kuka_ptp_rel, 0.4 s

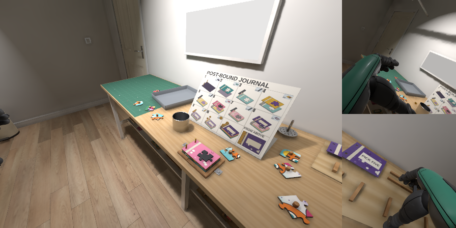R joints 112 100 -101 99 54 -59 60, 489 -623 89, 11 -5 -99, 66 -74 11, 96, tips 15 -8 124, 21 102 125, 4 103 125, -12 104 122, -27 99 105. L joints -10 12 70 140 104 -57 26, 363 393 286, 69 -71 -14, -69 -60 -41, 96, tips 15 12 123, 21 -106 124, 4 -106 125, -13 -107 122, -28 -104 102. Torso joints 150. Base. Head 8 17. Camera 206 12 451, 85 13 -52, 13 -99 -3

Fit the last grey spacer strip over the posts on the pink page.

R: PTP_REL {A1 -2.96, A2 -10.34, A3 1.30, A4 -29.11, A5 16.68, A6 4.71, A7 -21.80}
R: GRIP(96.0)
